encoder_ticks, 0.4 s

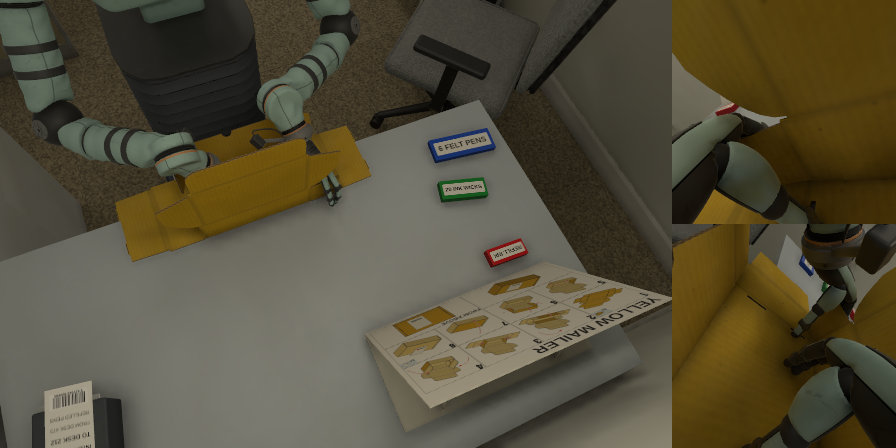R joints 37 18 -34 97 71 -87 4, 451 2 813, 1 2 -100, 35 94 2, 81, tips 13 -8 103, 18 89 104, 4 90 105. L joints 27 25 -38 109 16 -100 119, 514 140 823, 36 -17 -92, -80 -57 -21, 81, tips 13 10 103, 18 -89 104, 3 -89 105. Torso joints 243. Base. Camera 928 -45 1760, -32 20 -93, 39 92 6
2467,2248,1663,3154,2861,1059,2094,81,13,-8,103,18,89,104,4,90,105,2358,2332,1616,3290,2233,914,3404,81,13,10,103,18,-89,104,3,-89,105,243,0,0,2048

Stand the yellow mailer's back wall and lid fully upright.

2484,2247,1653,3145,2875,1031,2117,80,14,-6,104,18,90,104,6,85,108,2357,2334,1601,3278,2208,928,3413,81,8,12,101,18,-89,104,3,-89,105,242,0,0,2048
